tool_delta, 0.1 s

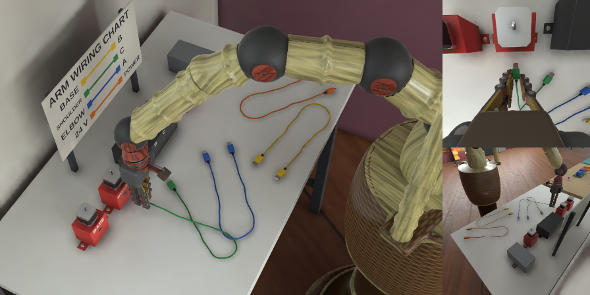R -227 1457 928, 0 100 0, 43 0 90, 15. Base. Camera 2338, -1 80 60, 100 1 0

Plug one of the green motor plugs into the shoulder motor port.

R509501505500501500485 B500500500
